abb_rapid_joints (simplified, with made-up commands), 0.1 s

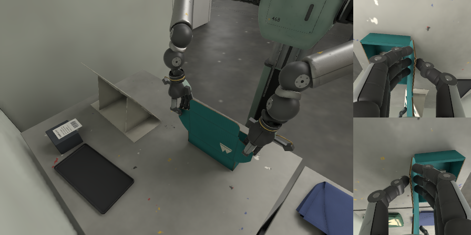R joints 106 23 -127 76 -55 26 -32, 637 -157 995, 0 16 -99, -100 2 0, 5, tips 0 -14 145, 23 9 147, 0 9 147, -23 9 147. L joints 104 24 -122 77 -58 24 -33, 632 151 994, 0 -18 -98, 100 1 0, 5, tips 0 14 145, 23 -8 147, 0 -8 147, -23 -9 147. Torso joints 815. Base. Camera 1100 263 1583, -50 -49 -71, -68 73 -3
T_ROB_R: MoveAbsJ [106.1,22.6,-126.5,76.3,-55.2,26.1,-31.8], v10, fine, tool0;
T_ROB_R: g_MoveTo 5.3;
T_ROB_R: Set_thumb [0.0,-13.6,145.1];
T_ROB_R: Set_index [23.0,9.1,146.7];
T_ROB_R: Set_middle [0.0,9.4,146.9];
T_ROB_R: Set_ring [-23.0,9.4,147.3];
T_ROB_L: MoveAbsJ [104.0,24.2,-122.1,76.7,-58.0,24.0,-33.3], v10, fine, tool0;
T_ROB_L: g_MoveTo 4.6;
T_ROB_L: Set_thumb [0.0,14.0,144.6];
T_ROB_L: Set_index [23.0,-8.4,146.7];
T_ROB_L: Set_middle [0.0,-8.4,146.8];
T_ROB_L: Set_ring [-23.0,-8.9,146.7];
Set_torso [815.3];
Set_base [0.0,0.0,0.0];

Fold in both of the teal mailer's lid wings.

T_ROB_R: MoveAbsJ [106.1,22.6,-126.5,76.2,-55.2,26.2,-31.8], v10, fine, tool0;
T_ROB_R: g_MoveTo 0.0;
T_ROB_R: Set_thumb [0.0,-8.1,145.2];
T_ROB_R: Set_index [23.0,5.5,146.7];
T_ROB_R: Set_middle [0.0,4.7,146.9];
T_ROB_R: Set_ring [-23.0,11.5,146.1];
T_ROB_L: g_MoveTo 0.0;
T_ROB_L: Set_thumb [0.0,10.0,144.6];
T_ROB_L: Set_index [23.0,-4.7,146.7];
T_ROB_L: Set_middle [0.0,-4.7,146.7];
T_ROB_L: Set_ring [-23.0,-5.3,146.7];
Set_base [0.0,-0.2,0.0];
